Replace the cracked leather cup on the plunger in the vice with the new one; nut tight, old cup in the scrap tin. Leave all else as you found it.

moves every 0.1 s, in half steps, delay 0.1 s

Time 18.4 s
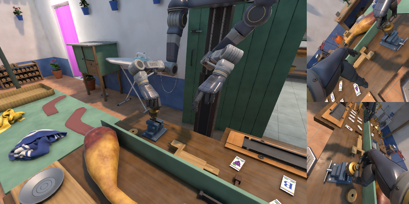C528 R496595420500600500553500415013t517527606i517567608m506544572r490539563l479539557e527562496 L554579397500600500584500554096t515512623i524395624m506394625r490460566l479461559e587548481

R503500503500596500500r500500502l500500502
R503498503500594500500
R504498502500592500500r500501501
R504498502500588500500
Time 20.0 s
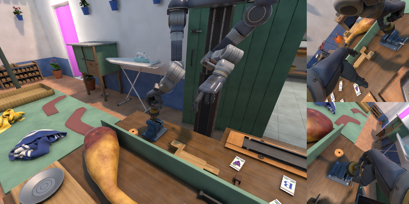C528 R497595421500600500423500563007t518530606i518562608m506544574r490540566l478539560e534557479 L554579396500600500584500554096t515512623i524395624m506394625r490460566l479461559e587548481

Rt500501500i500501500
Rt500499500i501498499
Rt500503498i501493497m500500498r500500498l501500498
R501500502500490500500t500507497i501490496m500500497r500500497
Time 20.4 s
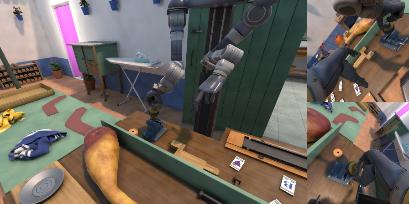C528 R497595421500600500424500565006t518531606i518562608m506544574r490540566l478539560e534557479 L554579397500600500584500554096t515512623i524395624m506394625r490460566l479461559e587548481

R501500502498452501500t501508496i502490495m500500497r500500497l501500497
R500498503498416501500t501509496i502489495m500500497r500500497
R500498503500402500500m500500497r500500497l500500497
R500500500500400500500t500509496m500500497r500500497
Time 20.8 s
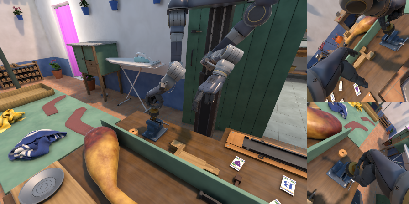C528 R497595421500600500407501536004t519532606i518560608m506544571r490540562l479539557e534561488 L554579397500600500584500554096t515512623i524395624m506394625r490460566l479461559e587548481

R500500500498398501500m500500497r500500497l500500498
R500500500498398501500m500500497r500501497l500501498
R500500500498400501500
R503500500498404501500m500500497l500501498
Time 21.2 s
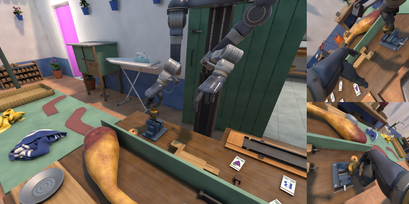C528 R496595421501600500408501461004t519533606i518560608m507544566r491540558l479540554e536565506 L554579397500600500584500554096t515512623i524395624m506394625r490460566l479461559e587548481

R503500500500408503500r499501499l500501498
R503500500498410501500
R503500500500410500500t499508496m500501499r499501499l500501499
R503500500500408500500
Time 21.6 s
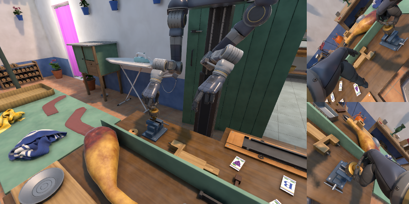C528 R496595420500600500456500410004t519533606i518560608m507544564r490541557l478541552e538565512 L554579397500600500584500554096t515512623i524395624m506394625r490460566l479461559e587548481

R503500500500406500500
R503500500500402500500r500501499
R503500500500398500500
R503500500499398498500
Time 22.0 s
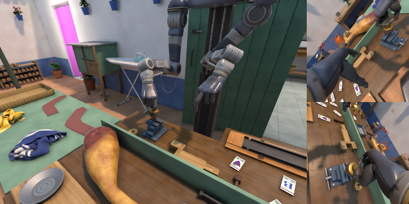C528 R496595420500600500525500403005t518533606i518560608m507545563r490542556l478542551e531564502 L554579397500600500584500554096t515512623i524395624m506394625r490460566l479461559e587548481

R504500502499398498500
R504500502498398501500
R504500502498400501500
R504500502500400500500
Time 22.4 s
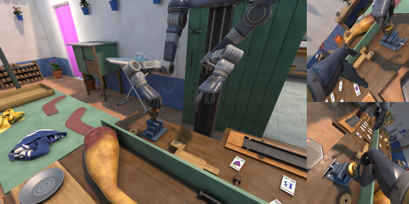C528 R496595419500600500586500449005t518533606i518560608m507545563r490543556l478542551e517558488 L554579396500600500584500554096t515512623i524395624m506394625r490460566l479461559e587548481

R504500502500400500500
R504500502498400501500
R503500503498422501500t500504498i501494497
R503500503500462500500t499500500i500499500
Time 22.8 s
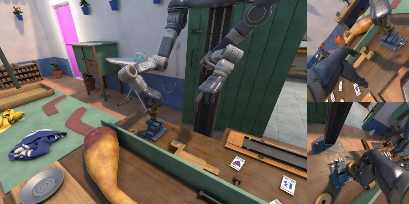C528 R497595419500600500597500523005t518533606i518560608m507545563r490543556l478542551e507547476 L554579397500600500584500554096t515512623i524395624m506394625r490460566l479461559e588548481

R501500502500512500500t500498500i500501500
R498500501500562500500t500497500i500503500
R498500501500592500500t500495502i499504500
R498500501498600501500t500496500i499506499m500499503r500499502l500499501
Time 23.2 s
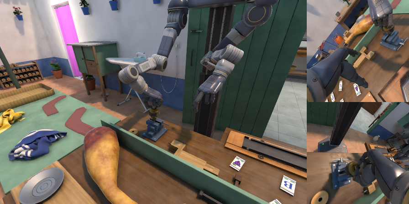C528 R497595420500600500598500519007t517531606i518562608m507545563r490543556l478542551e507548476 L554579396500600500584500554096t515512623i524395624m506394625r490460566l479461559e588548481

R500498503498600501500i500504499m500500506r500497503l501498505
R501498502500600500500t500500499i500502500m500500506r500498506l500499503
R501498502500600500500m500500506r500499504l501498503
R500500503500600500500i500499500m500499505l501498503
